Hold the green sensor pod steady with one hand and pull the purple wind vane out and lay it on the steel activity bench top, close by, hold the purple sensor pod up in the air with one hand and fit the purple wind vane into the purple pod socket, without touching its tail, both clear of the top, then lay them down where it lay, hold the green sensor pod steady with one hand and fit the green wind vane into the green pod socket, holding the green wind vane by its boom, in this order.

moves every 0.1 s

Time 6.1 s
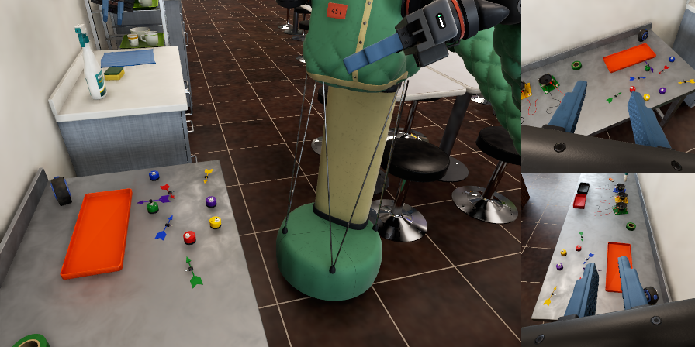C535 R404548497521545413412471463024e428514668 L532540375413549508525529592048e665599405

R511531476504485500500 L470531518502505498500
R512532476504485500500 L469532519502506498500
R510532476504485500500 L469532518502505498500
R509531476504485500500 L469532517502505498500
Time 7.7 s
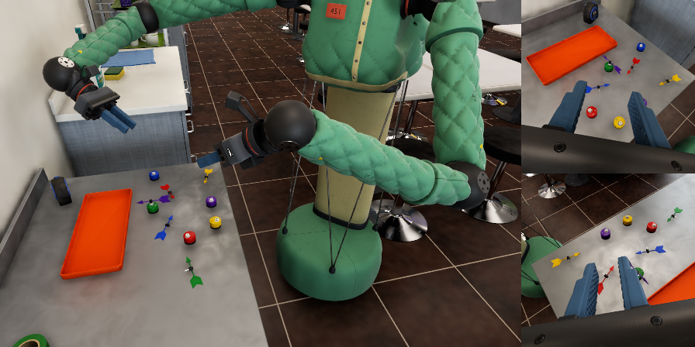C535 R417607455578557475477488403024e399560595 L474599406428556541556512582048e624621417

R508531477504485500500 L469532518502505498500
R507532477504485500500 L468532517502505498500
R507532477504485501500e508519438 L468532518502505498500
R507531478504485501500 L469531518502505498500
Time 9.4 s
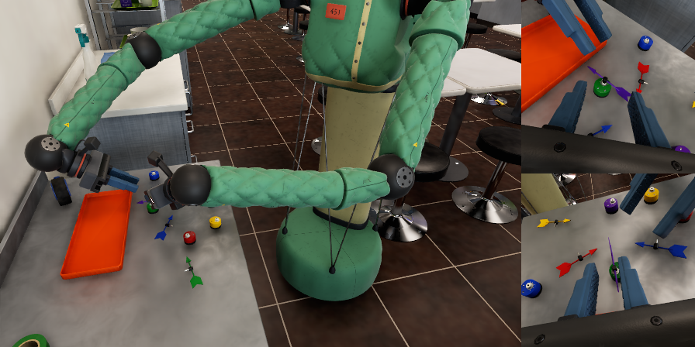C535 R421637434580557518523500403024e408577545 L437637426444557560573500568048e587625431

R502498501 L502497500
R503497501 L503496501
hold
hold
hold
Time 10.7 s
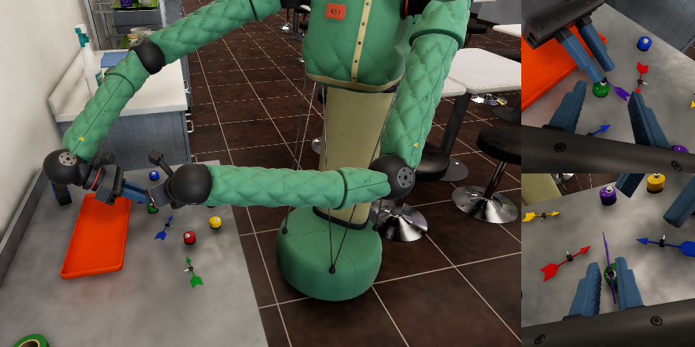C535 R428648435580557519523500403018e410582545 L437636426444557560573500568048e588625431

R505504501
R503502501
R502500501
hold
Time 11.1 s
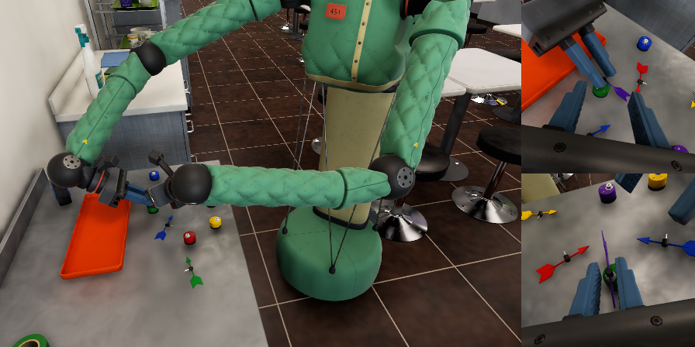C535 R429650435580558518523500403018e410583545 L437636426444557560573500568048e588625431

R501498501500499500482
Re504500487
R502498500
hold
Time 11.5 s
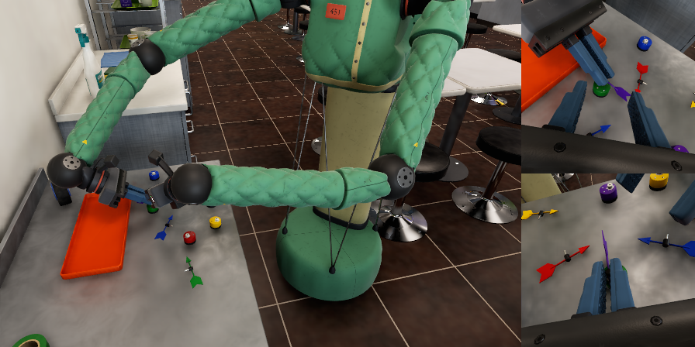C535 R429650435580557519524500403007e410582545 L437636426444557560573500568048e588625431

hold
hold
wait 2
R501499500500506500500
R501500500500511500500
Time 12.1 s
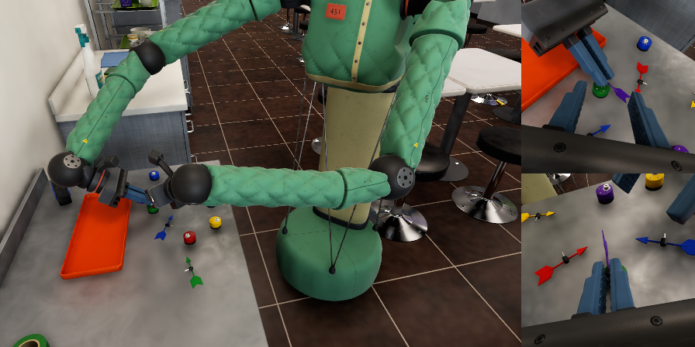C535 R429650435581557515518500402007e410582546 L437636426444557560573500568048e588625431

R501500501500514500500
R501499500500515501500
R501499500500515500500
R502499500500515500500
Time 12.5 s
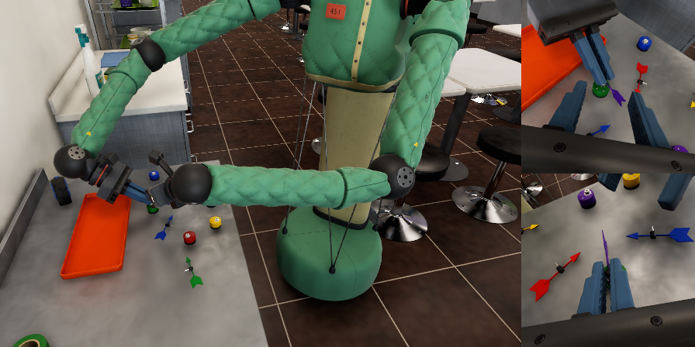C535 R429650435582557497496500400007e408583556 L437636426444557560573500568048e588625431

R501499500500517500500
R501499500500517500500
R501499500500517500500
R501499500500518501500 L501499500500500500497
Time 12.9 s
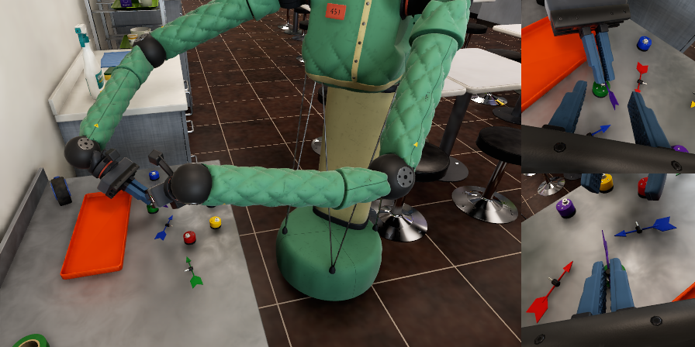C535 R429650434578557476471500404007e406583567 L437636426444557560573500568048e588625431

R501499500500518500500 L500502501
R501499500500517500500e499500517 L497507503
R501499500500517500500 L494515506500499500500
R501499500500516500500 L491522509
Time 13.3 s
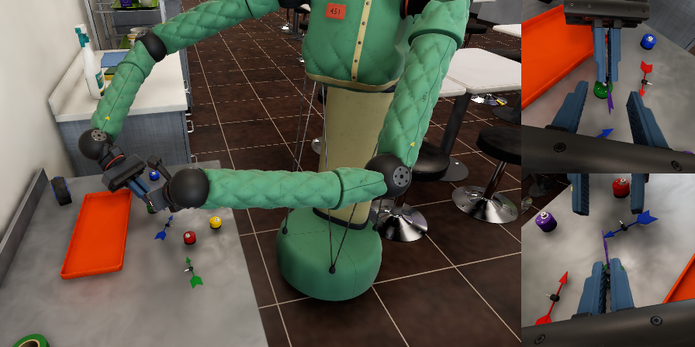C535 R429650434570557457447500415007e405582578 L435642427444557560573500569045e586625433

R501499500500515500500 L490525511
R501499500500515501500 L490522510
R501499500500514501500 L493516507
R501498500500512500500 L496510505
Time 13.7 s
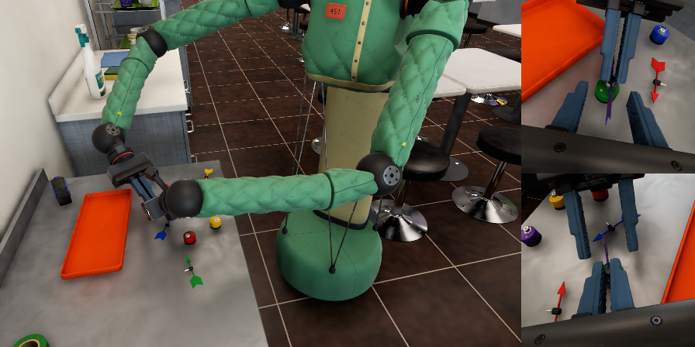C535 R428650434559557443430500428007e404580586 L431651431444557560573500569045e583628438

R501498500500507500500 L499504503
hold
hold
hold
L500500502500500500496
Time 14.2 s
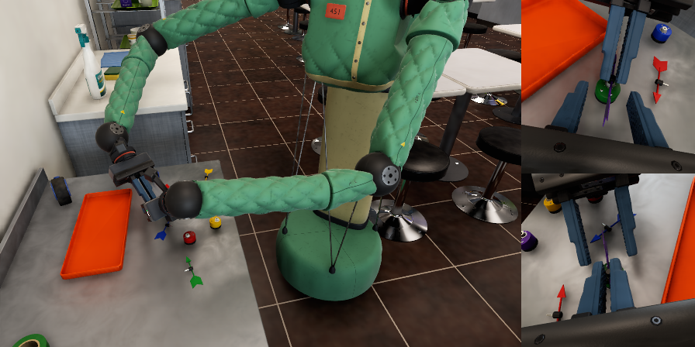C535 R428650434556557440427500431007e404580588 L430652432444557559573500569045e582628438

L498503504
L496506506
L495507507
L496505506
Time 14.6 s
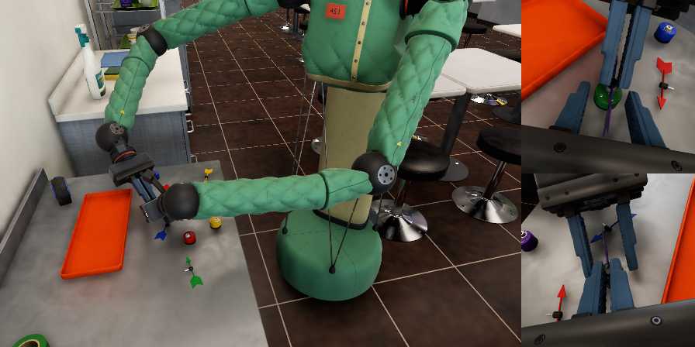C535 R428650434556557441427500431007e404580588 L428655434444557560573500569041e580628440

L498503504
hold
hold
L501497500500500500460
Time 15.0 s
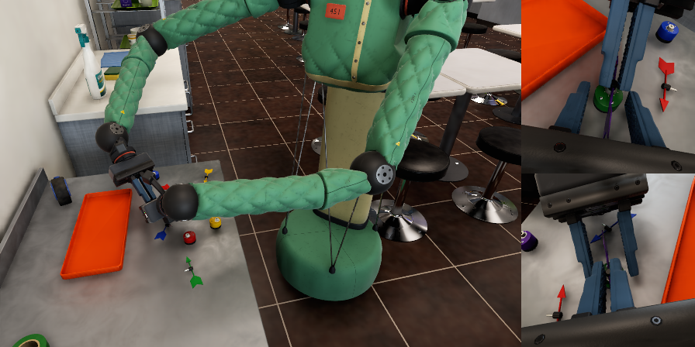C535 R428650434556557441427500431007e404580588 L427656435444557560572500569041e580629441

hold
hold
hold
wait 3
R502496500
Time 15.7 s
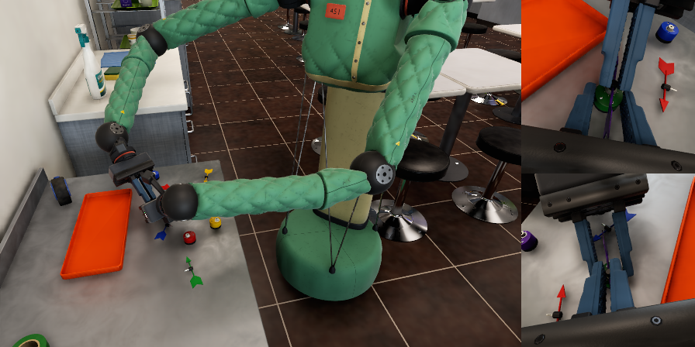C535 R428650434556557440427500431007e404580588 L427656435444557560573500569029e579628441

R502493500
R502489501
R501485501
R501482500
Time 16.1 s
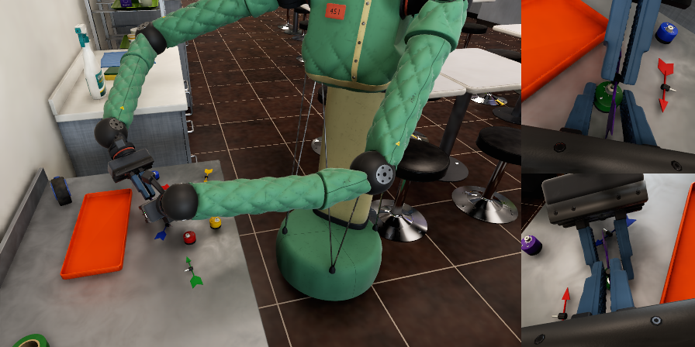C535 R428646434556557440427500431007e404578588 L427656435444557560573500569029e579628441

R501485500
R502489500
hold
R501497501
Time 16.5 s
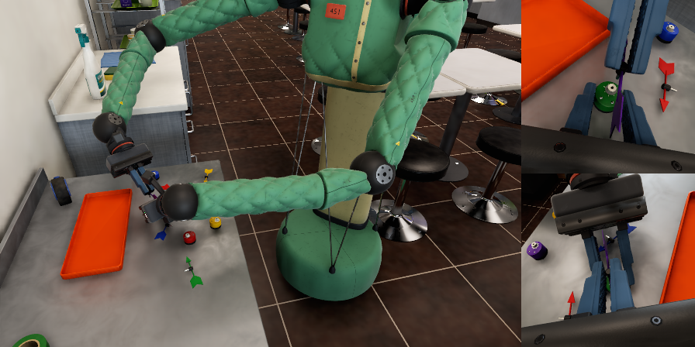C535 R428642434556557441427500431007e403576589 L427656435444557560572500569029e579628441

hold
hold
L502498501500500500511
hold
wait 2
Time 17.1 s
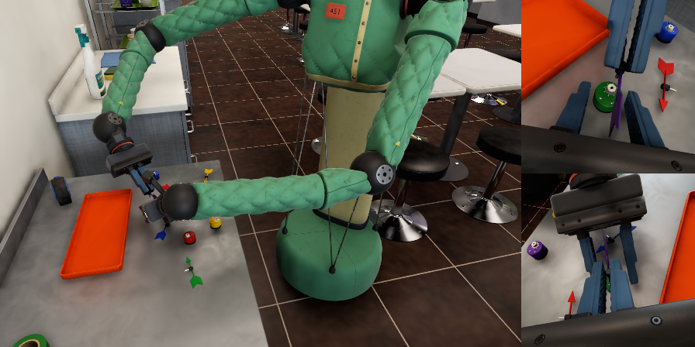C535 R428642434556557441427500431007e403576589 L427656435444557560573499569040e580629441

hold
L503495498
L506491495
L510484491
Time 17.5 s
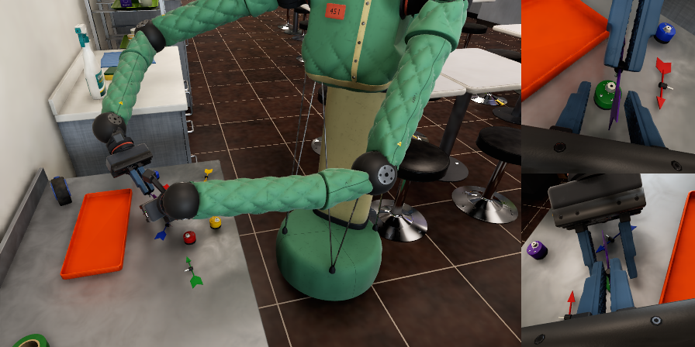C535 R428642434556557441427500431007e403576589 L429653433444557560573500569040e580628440

L515480487499501500482e504491487
R503498501500498500500 L520477483499504500500e504487482
R506498502500494500500 L524478481499509500500
R509499503499489500500e502507486 L524483481499513499500
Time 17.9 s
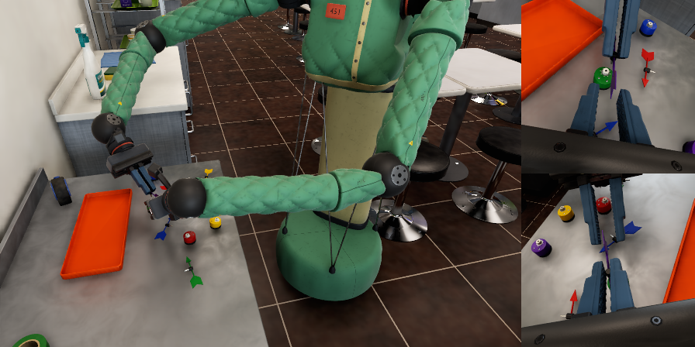C535 R430642435560557444432500427007e403577588 L437645425449559563578501562022e585625433

R511499504497486500500 L523489484498516499500
R513498505497483500500 L523492485498517499500
R514498506497482501500 L524492486498517499500
R514497506497481501500 L524491485498517499500
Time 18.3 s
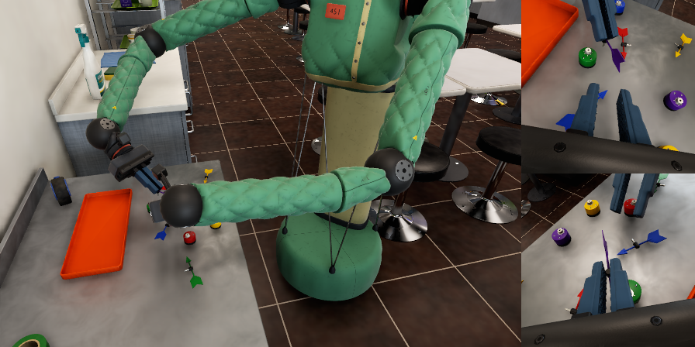C535 R435642437572555458452496412007e404579583 L447642419467561572591501541022e584617426

R514498506498482500500 L523492485498517499500
R514499506498482500500 L522491485498516499500
R513499506497481500500 L520493487498515499500
R513498506497481501500 L515494491498511499500
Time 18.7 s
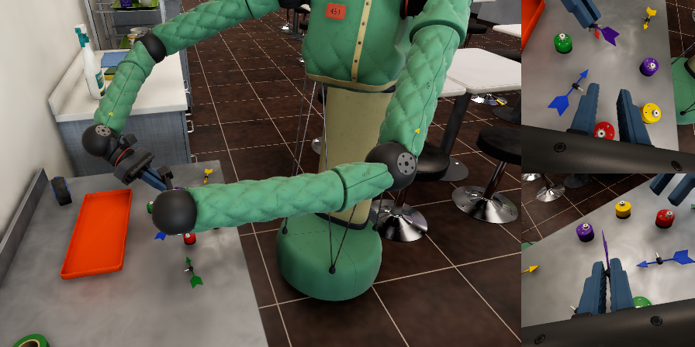C535 R440643439581554477478492403007e405582576 L455639412485564576598501519022e581610421

R512498506497482501500 L509496495499506499500
R513499507498481500500e505505471 L506497498499503499500
R512499507498481500500e505503471
R512498506497481501500
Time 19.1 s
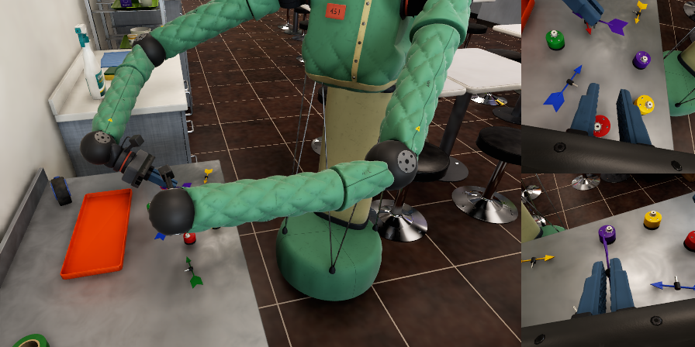C535 R445643442584554498506487401007e406583567 L457639411489565576599500515022e581608420

R511499506497482501500
R512499507498482500500
R511499507498482500500 L501498500
R511499506497482501500
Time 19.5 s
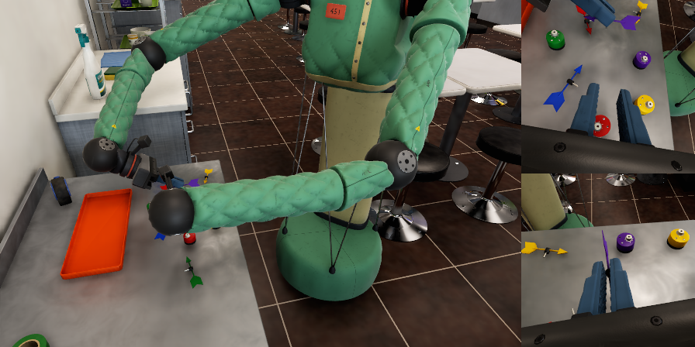C535 R449643444582554519532484407007e408584559 L457639411489565576599500515022e581608420

R511499506497481501500
R511499506497481500500
R510501506498483500500
R508511505498486501500
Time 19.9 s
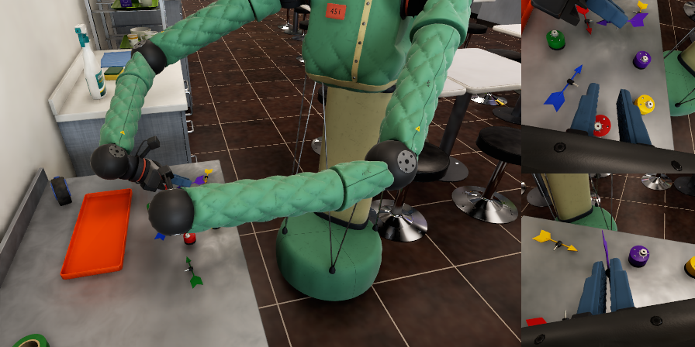C535 R453644447574556537556480419007e410584551 L457639411489565576599500515022e580608420

R505520504498490501500
R503520502499495500500e509509483
R502515500e507507487
R501510500e506506489
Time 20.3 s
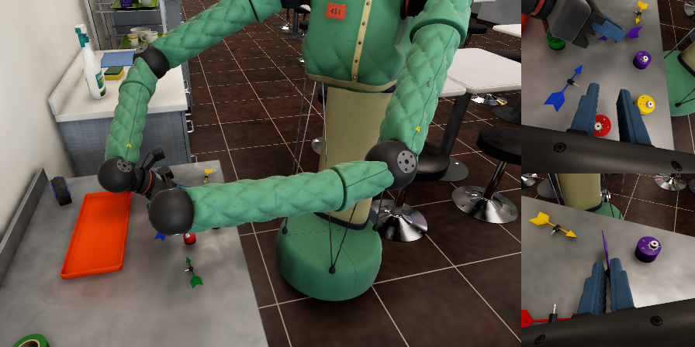C535 R454653447571556542561479424007e412587547 L457639411489565575599500515022e580608420

R501504501
hold
R502499500500500500510
R502499500500500500506
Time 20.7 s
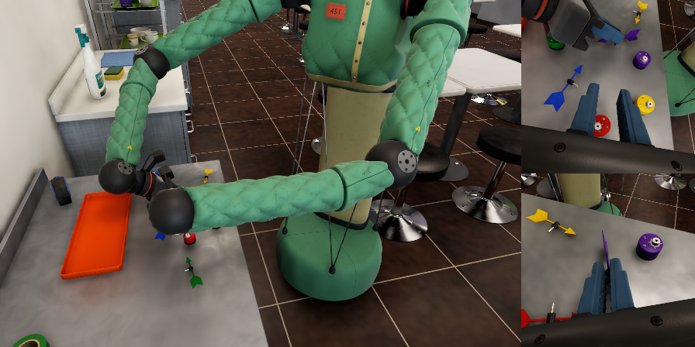C535 R454654447571556542561479424012e412588547 L457639411489565575599500515022e581608420

hold
hold
R501498501501500501506
R501499501503500503500
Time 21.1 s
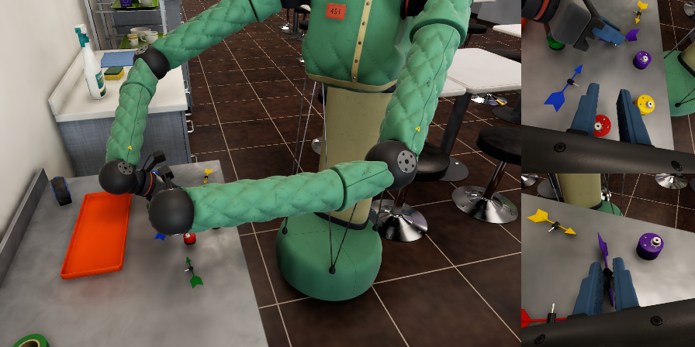C535 R454654447571556542561481423019e412588547 L457639411489565576599500515022e580608420

R501501501506500505513
R500502501507500506500
R500502502507500506508
R500501502507500506500
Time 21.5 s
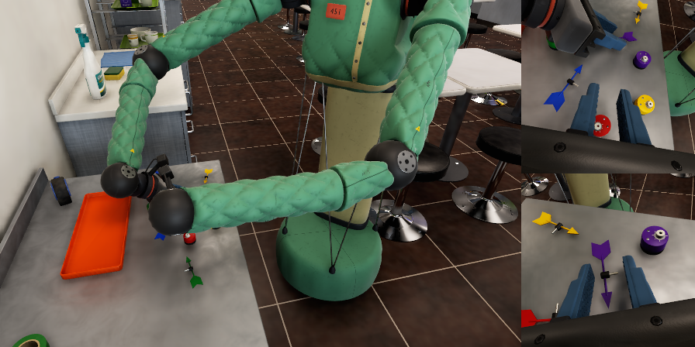C535 R454655448566557548562494422034e413587544 L457639411489565576599500515022e580608420

R500501501507500506500
hold
hold
R501498501
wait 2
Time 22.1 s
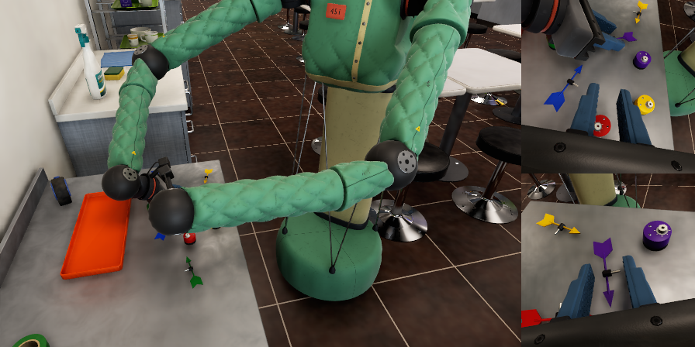C535 R453656448564558551562500422034e413586542 L457639411489565575599500515022e581608420

R500495499
R498490498
R495481497503503501500
R493475499506507501500
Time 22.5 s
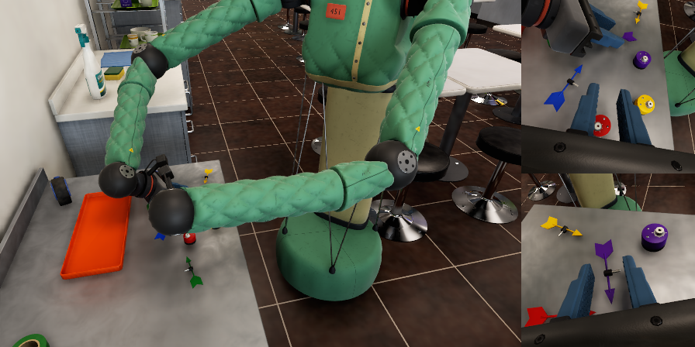C535 R452652447564557551561502421034e412584542 L457639411489565576599500515022e580608420

R493475504508510501500
R496480509510512501500
R498481510511514502500
R498482510512514502500 L501498501500501501500
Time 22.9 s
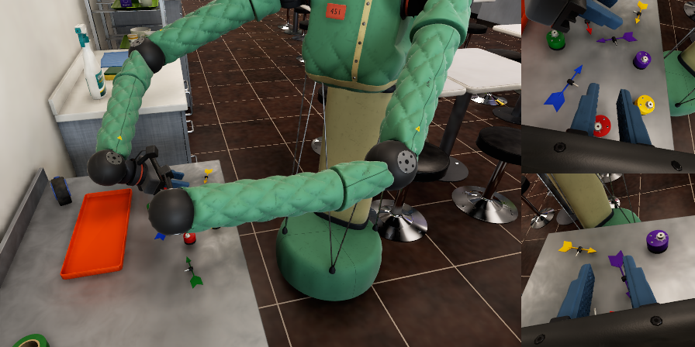C535 R449643450572552546546515412034e409581548 L457639411489565575599500515022e581608420

R498482510512514502500e495494509 L501498504500503501500
R498483510511514502500e494493511 L500497507499505500500
R498484510511514502500 L498495513498510501500e478486501
R498486510512515501480 L496493518497515501500e474477498
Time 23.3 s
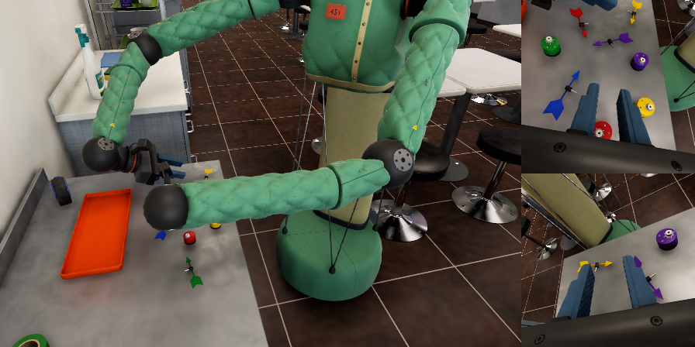C535 R448636454580547539526531409034e405577556 L456638414495565575600501506022e578606420

R498488510512514501500 L495493520497517501500e472469495
R497490510511514502500 L496494520497518501500e472466494
R498491509511514502500 L496494520497519502500e470467498
R498493509511514502500 L496496520497518502500e468471502
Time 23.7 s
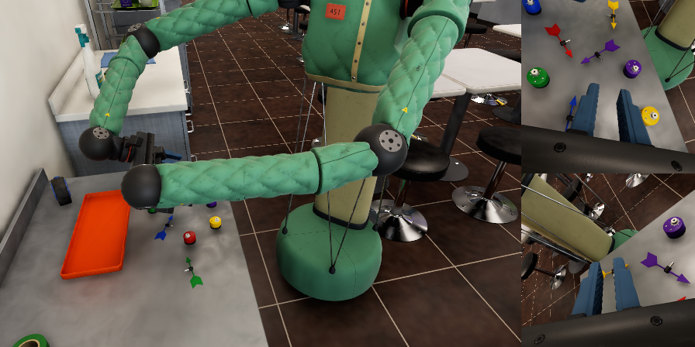C535 R446632458586542529506548412014e403574565 L453636423513569571598502479022e570594416

R497495509511514502500 L495498520497518501500e467469505
R498497510511514501500 L495501520496518501500e465469507
R497499510511514501500 L495503520496518502500e465475511
R497501509512514502500 L495505520497518502500e464477514
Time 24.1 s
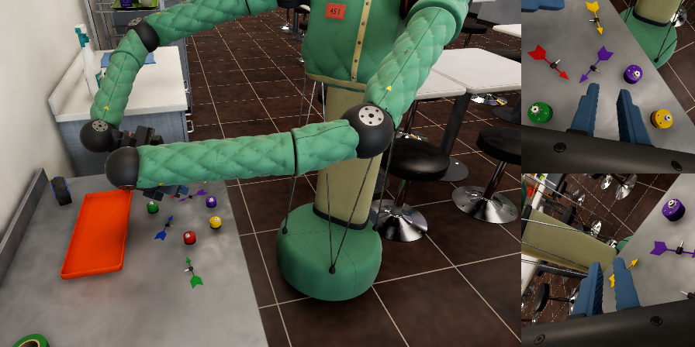C535 R445631462590540517487562423014e401571575 L451638432531573561588502453022e560583417

R498503509512514502500 L495507519497518501500e464482519
R497503509511514502500 L495509518497518501500e464485523
R497504509511514502500 L495510519497518502500e464485523
R497504510511514502500 L495508517496517502500e468487523
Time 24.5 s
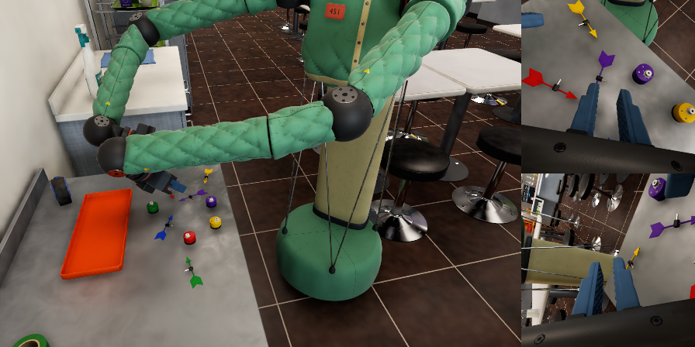C535 R443634466591541505470574439014e400568583 L448642440544576548572502431022e549575422

R497505509511514502500 L497506513497512501500
R497504508510513502500 L498503508499507501500
R498502505507509501500 L500501503499504500500
R500500503504505501500 L502499501499501500500
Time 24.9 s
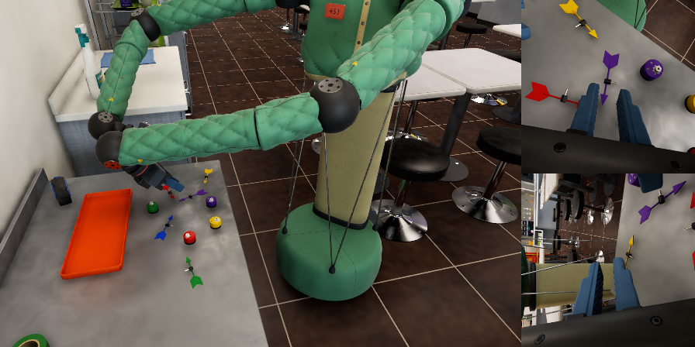C535 R441636469590543494459580457014e400566591 L446644444549577540562500422022e544573425

R501499502502503501500
hold
R501498501500500500500
hold
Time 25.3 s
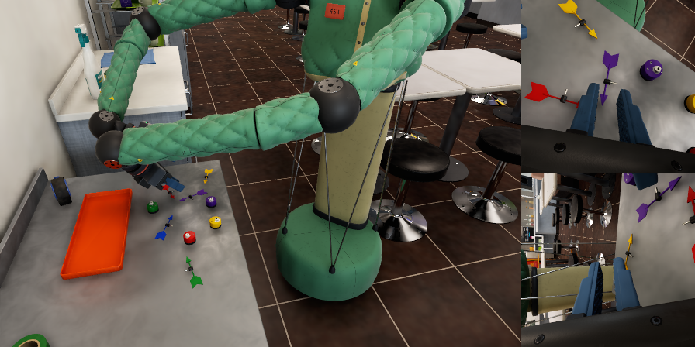C535 R441636470590544493458581460014e400566592 L446644444549578539563500422022e544573425

R501499500 L501499501500500500496
L502502501
L504506502
L506513504
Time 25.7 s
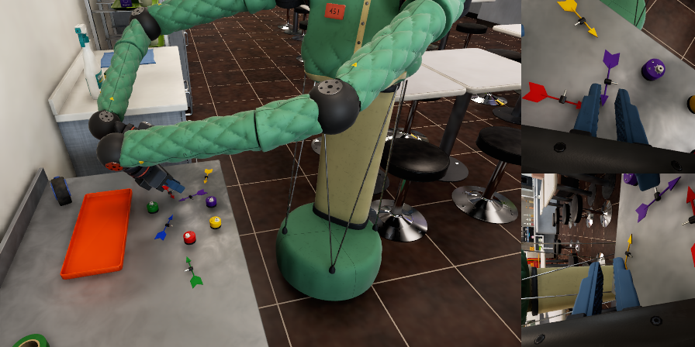C535 R441636470590543493458581460014e400566592 L447647444549578539563500422018e544574426

L508518506
L508518506
L507515505
L506510504
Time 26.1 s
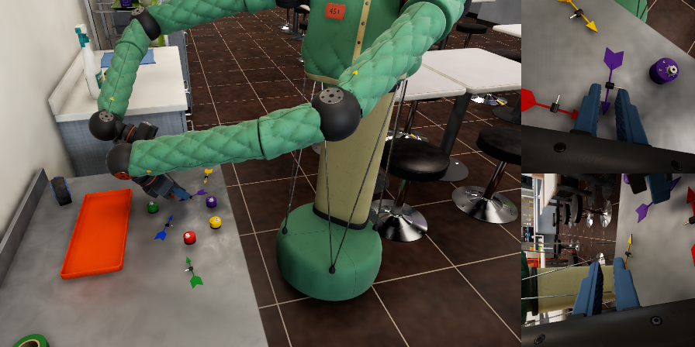C535 R441636470590544493458581460014e400566592 L449655446549578539563500422018e546579426

L506506504
L504503503
L503501502
L502500501
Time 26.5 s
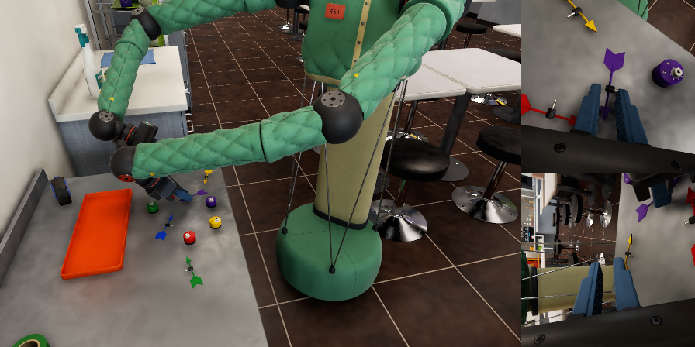C535 R441636470590544493458581460014e400566592 L450657447549578539563500422018e547581426

hold
hold
L502498501500500501482
hold
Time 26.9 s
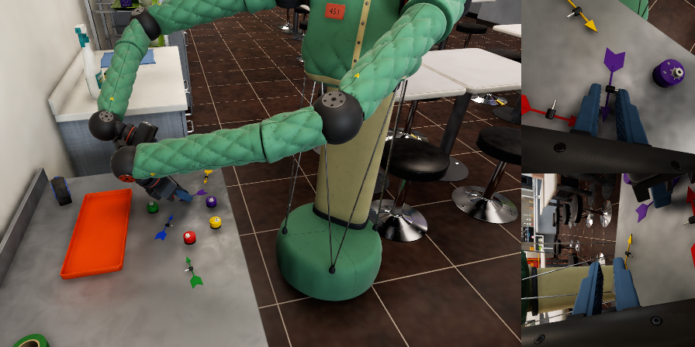C535 R441636470590543493458581460014e400566592 L451657447549578539563500422010e547581426

L501498500500500500500
hold
hold
hold
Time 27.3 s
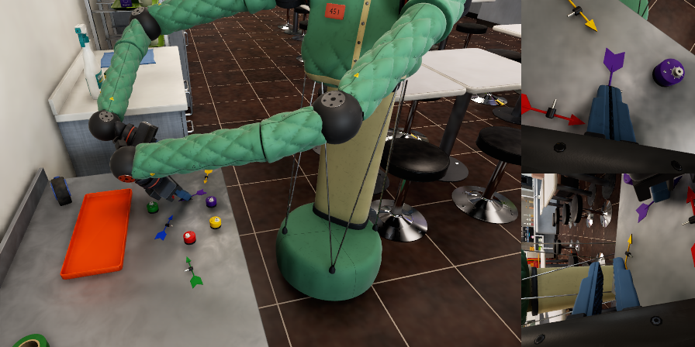C535 R441636470590543493458581460014e400566592 L450657447549578540563500422001e547581426

L502494501
L502489501
L503482501500497502500e499493497
L503477501501494505500
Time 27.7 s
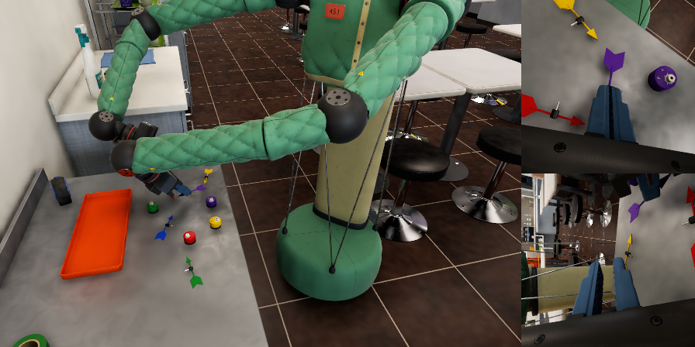C535 R441636470590543493458581460014e400566592 L451651447546579541565501424001e549579424

L504481500501491508500
L505486501501488510500
L505489501502486511500
L505490501502485511500
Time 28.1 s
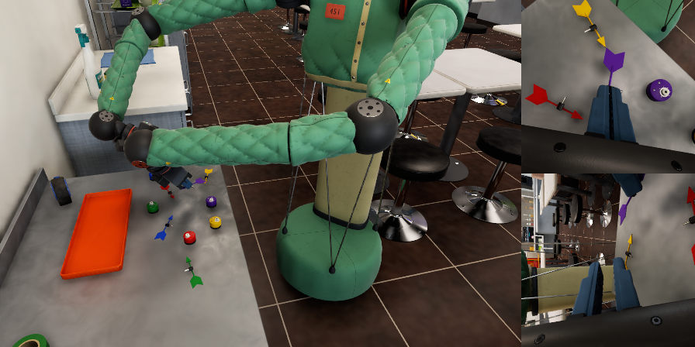C535 R441636470590544493458581460014e400566592 L452646448526583549576513437001e562580414

L505490501502485511500
L504489501502486512500e529509487
L504489501502486512500
L505489501502486511500
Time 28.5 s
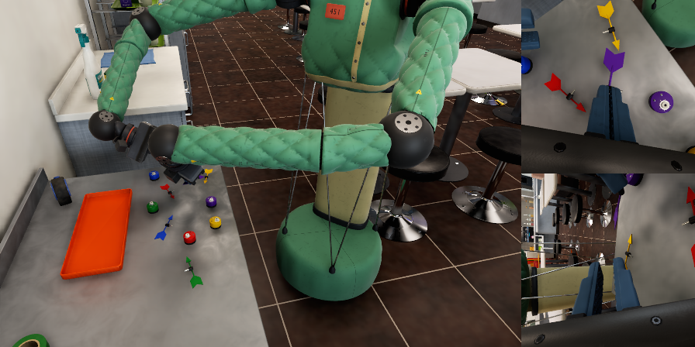C535 R441636470590544493458581460014e400566592 L453642448500584554584529455001e578584406

L505491500502486511500
L504491499502486512500
L505492500502486511500
L504492500501486511500
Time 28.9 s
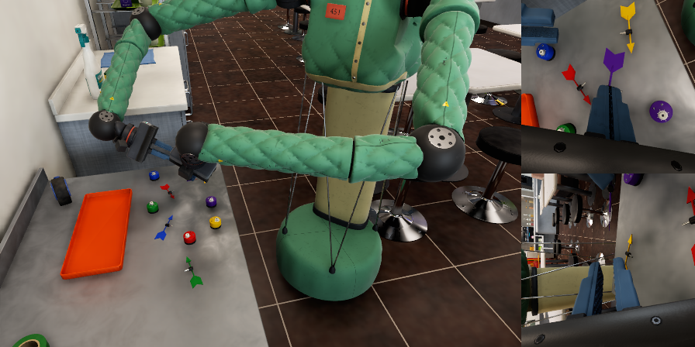C535 R441636470590544493458581460014e400566592 L455639447475581553586543474001e593589402

L504492499501486511500
L505493498502486512500
L505493498502486512500e527514501
L505495499501486511500
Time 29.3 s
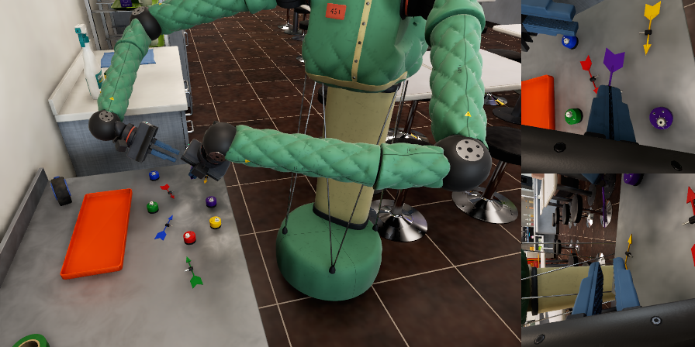C535 R441636470590544493458581460014e400566592 L456636447451574547581558493001e607595401

L505494499501486511500
L506496498502486512500
R504497496498500502500 L505495497502486512500
R507495491496500504500 L506497498501486511500
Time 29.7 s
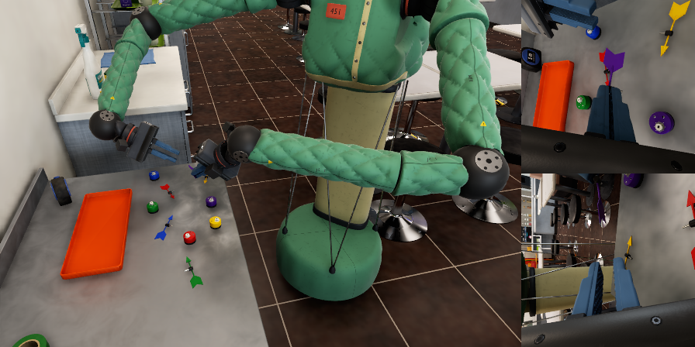C535 R442636468589545492456579458014e400566592 L458635446431563536570571510001e619601403

R512492483494500507500 L506497498501486511500
R516490476492500509500 L506496498501486512500
R519489471490500511500 L506497498502486512500
R519489471489500511500 L507497497502486512500
